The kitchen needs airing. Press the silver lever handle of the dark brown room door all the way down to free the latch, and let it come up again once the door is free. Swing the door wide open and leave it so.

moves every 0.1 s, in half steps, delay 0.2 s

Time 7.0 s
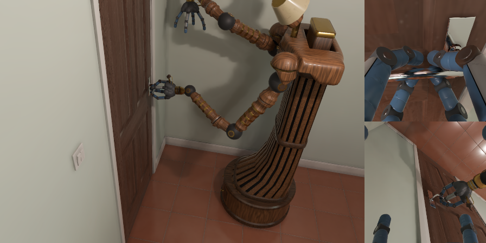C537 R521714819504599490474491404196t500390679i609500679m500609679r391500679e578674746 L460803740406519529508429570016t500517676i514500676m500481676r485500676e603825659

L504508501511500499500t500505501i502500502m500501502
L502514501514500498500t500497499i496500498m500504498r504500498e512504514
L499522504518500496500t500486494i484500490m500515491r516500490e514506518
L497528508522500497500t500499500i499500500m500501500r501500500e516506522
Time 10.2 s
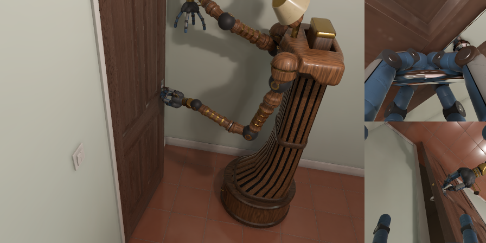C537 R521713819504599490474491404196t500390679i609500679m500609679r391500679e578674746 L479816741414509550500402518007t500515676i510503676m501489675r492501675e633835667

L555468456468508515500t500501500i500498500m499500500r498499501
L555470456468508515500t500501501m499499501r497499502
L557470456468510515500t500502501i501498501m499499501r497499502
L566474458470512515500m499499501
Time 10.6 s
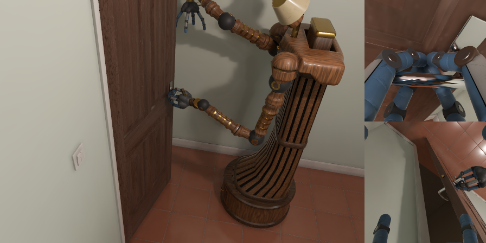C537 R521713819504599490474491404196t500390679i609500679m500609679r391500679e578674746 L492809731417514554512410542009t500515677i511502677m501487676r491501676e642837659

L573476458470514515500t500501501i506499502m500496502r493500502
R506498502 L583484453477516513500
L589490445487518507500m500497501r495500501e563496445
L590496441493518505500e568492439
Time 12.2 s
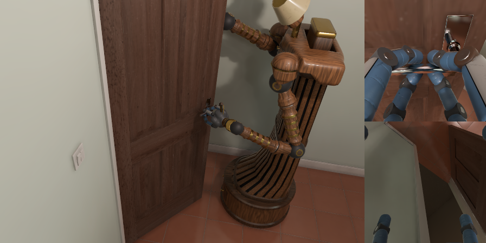C537 R521713819504599490474491404196t500390679i609500679m500609679r391500679e578674747 L557803675443519580549430552017t500518679i518500679m500481679r482500679e695824620

L554500405500506503500
L550498404498506503500
L546498402498504503500i499498499
L544500402499502504500
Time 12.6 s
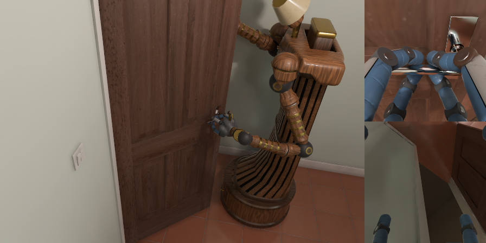C537 R521713819504599490474491404196t500390679i609500679m500609679r391500679e578674747 L569803655447519583553431549015t500516678i517500678m499482679r483501679e704819617

L540498400499500504500t500500499i500498500m503502498r501500499
L536498399499498504500t500501500r499499500e506486479
L532498398499496504500m504502499
L530498397498494506500t500502502i500500501r498499501
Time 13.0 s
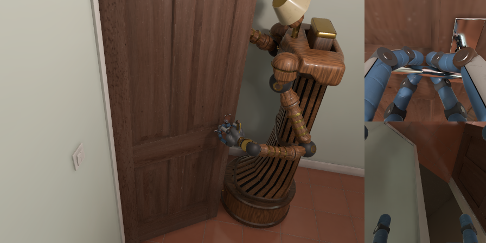C537 R521713819504599490474491404196t500390679i609500679m500609679r391500679e578674747 L578803633447519583555433550013t500515678i517500678m499483679r484502678e707816615

L526498396498492506500
L520498396498490506500m505502499
L517498397498490506500t500501500i500501500
L516496396498488506500
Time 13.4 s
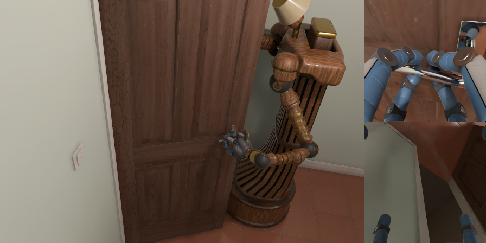C537 R521713819504599490474491404196t500390679i609500679m500609679r391500679e578674747 L583803610443518580555435553015t500517679i517499679m499482679r483501679e708813610

L511496395499488507500m506501499
L509496395499488507500
L506496395499488507500
L500496399498488506500m507503499
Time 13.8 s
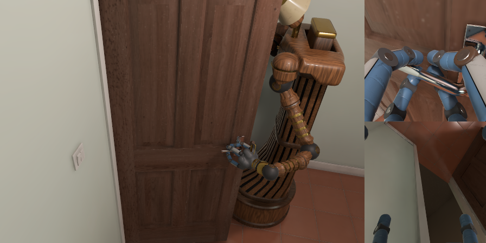C537 R521713819504599490474491404196t500390679i609500679m500609679r391500679e578674747 L586803587436516576553438558016t500518679i517500679m498482679r483501679e706811603

L498496402499490504500m507504498
L496496411499492504500m507505498
L494496417499494504500m507506497
L492496425499496504500m506507497
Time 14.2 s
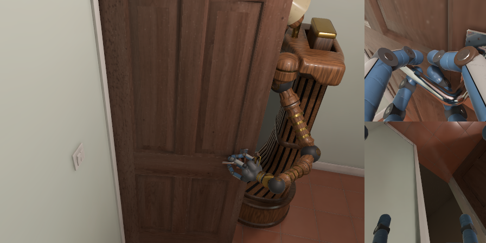C537 R521713819504599490474491404196t500390679i609500679m500609679r391500679e578674747 L585803564431513571551440561019t500518679i517500679m499479680r483501679e703806592

L492494433
L493496441500500503500m505507497
L491496447m504506497
L490498457499502502500
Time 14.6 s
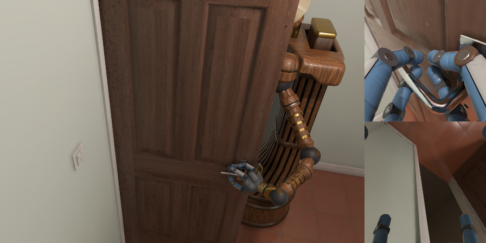C537 R521713819504599490474491404196t500390679i609500679m500609679r391500679e578674747 L583802545429511570552441562016t500517679i517500679m501482679r483501679e695797578

L493496464497502500500t500502500i501500500m503503498r499499500
L495496471497502500500t500508500i507500500m503496498r493499500
L496496479t500515500i512500500m503488499r488500500
L498496486499500502500t500517500m504485499
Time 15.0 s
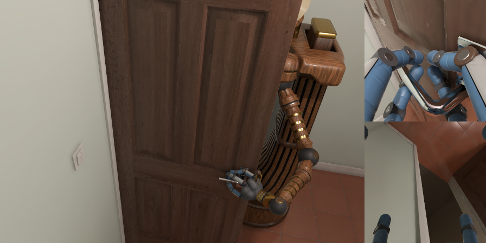C537 R521713819504599490474491404196t500390679i609500679m500609679r391500679e578674747 L580802535431510572553441560014t500517678i518500679m501484678r482500679e688792570

L500496490t500515500i508500500m505485500
L501496496497500500500m506488501
Lt500508501m505490501
Lt500495499i488500495m500508497r511500495
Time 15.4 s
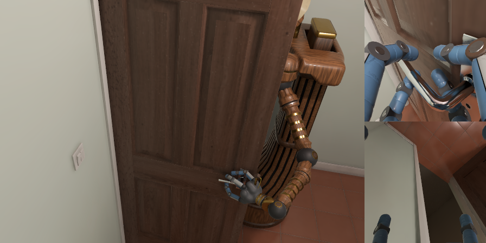C537 R521713819504599490474491404196t500390679i609500679m500609679r391500679e578674747 L579802532432510572555441559040t500532677i528500679m499472676r472500679e686790567

Lt500483494i476500488m498525490r524500488
Lt500473488i466500479m497537481r534500479
Lt500480490i475500484m500532483r525500484
L504496501t500492495i483498489m503523487r512500492
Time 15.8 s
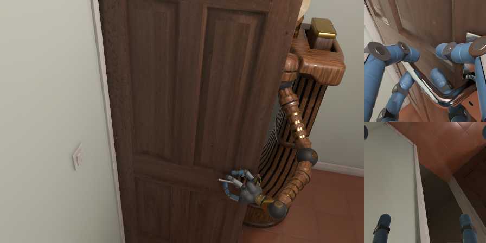C537 R521713819504599490474491404196t500390679i609500679m500609679r391500679e578674747 L579802532432511572554441560040t500530676i520500675m500470676r480500675e686790567

L506494492499498502500t500511504i505496501m504498500r490499504
L508496486499496502500t500534509i529498508m504469508r467499511
L509496479500492503500t500541510i547498510m504459510r449499513
L513496474500490503500t500537506m504459508
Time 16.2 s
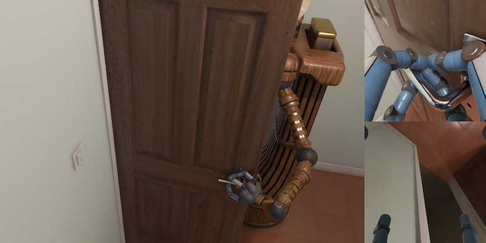C537 R521713819504599490474491404196t500390679i609500679m500609679r391500679e578674747 L579802531431511572554442561015t500519671i511501669m495485670r492501667e686790567

L517498468500486503500t500525501i532500503m503469503r467500503
L524498460500480503500t500515500m501484500
L531498451500476503500t500504500m501493500
L540498445501474506500t500498500m500499500r497500500
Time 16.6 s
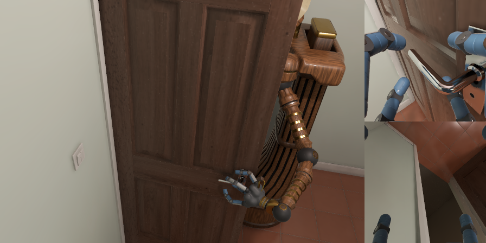C537 R521713819504599490474491404196t500390679i609500679m500609679r391500679e578674747 L582802524425509566550442565103t500563679i557500679m500440679r443500679e688790568

L550498440501470506500
L559498434501468506500
L567496433501470506500
L569498437501474506500
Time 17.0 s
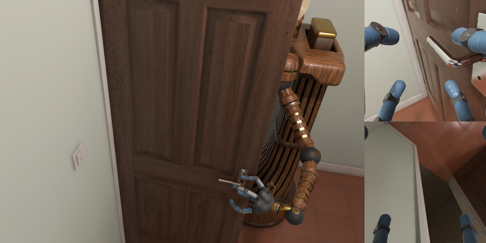C537 R521713819504599490474491404196t500390679i609500679m500609679r391500679e578674747 L590802510413506549538443573108t500564679i563500679m500437679r437500679e694791572

L567498443501478506500
L561496448500484503500
L552496459502488501500
L541498471502492501500
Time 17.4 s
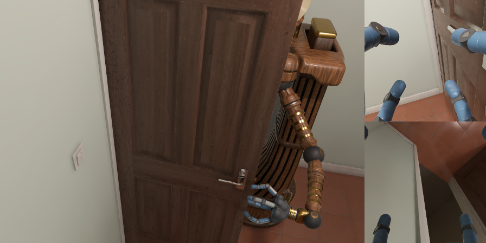C537 R521713819504599490474491404196t500390679i609500679m500609679r391500679e578674747 L603802497406502534527444578107t500564679i563500679m500437679r437500679e698791573

L526498483499496502500
L516496492
L508498499500498500500
hold
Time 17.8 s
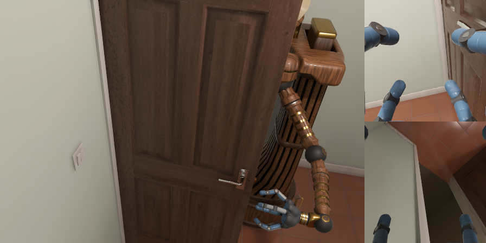C537 R521713819504599490474491404196t500390679i609500679m500609679r391500679e578674747 L611801489404501528523444580107t500564679i563500679m500437679r437500679e699788572

hold
L502498501
hold
hold
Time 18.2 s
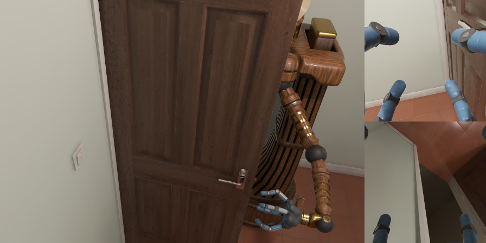C537 R521713819504599490474491404196t500390679i609500679m500609679r391500679e578674747 L612802489404501527522444580107t500564679i563500679m500437679r437500679e699788572

hold
hold
hold
hold
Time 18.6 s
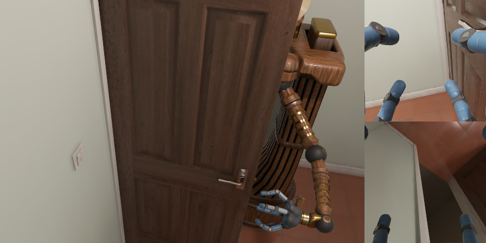C537 R521713819504599490474491404196t500390679i609500679m500609679r391500679e578674747 L612802489404501527522444580107t500564679i563500679m500437679r437500679e699788572

hold
hold
hold
hold
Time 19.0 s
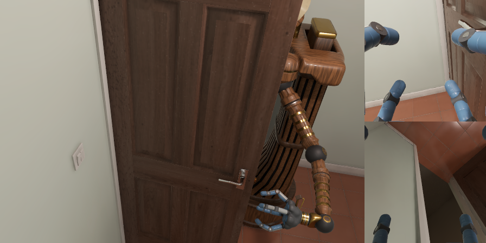C537 R521713819504599490474491404196t500390679i609500679m500609679r391500679e578674747 L612802489404501527522444580107t500564679i563500679m500437679r437500679e699788572

done
